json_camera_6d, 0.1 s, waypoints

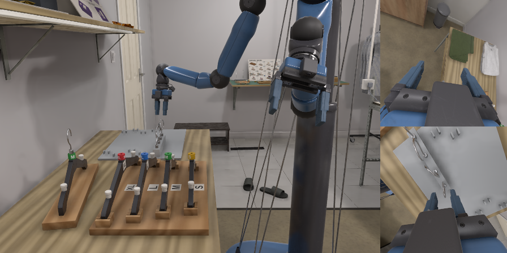R -154 -72 1670, -5 100 7, -92 -8 38, 34. L 231 -29 682, -23 90 -38, -97 -25 0, 94. Base. Camera 528, -2 -97 -25
{"right": {"position": [-0.154, -0.072, 1.670], "rotation": [-0.389, 0.047, -0.920, -0.920, -0.079, 0.384], "gripper": 0.034}, "left": {"position": [0.231, -0.029, 0.682], "rotation": [0.100, -0.362, -0.927, -0.967, -0.254, -0.005], "gripper": 0.094}, "base": [0.000, 0.000, 0.000]}

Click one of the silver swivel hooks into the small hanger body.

{"right": {"position": [-0.153, -0.024, 1.683], "rotation": [-0.389, 0.047, -0.920, -0.920, -0.078, 0.385], "gripper": 0.034}, "left": {"position": [0.230, -0.028, 0.683], "rotation": [0.100, -0.362, -0.927, -0.967, -0.253, -0.005], "gripper": 0.094}, "base": [0.000, 0.000, 0.000]}
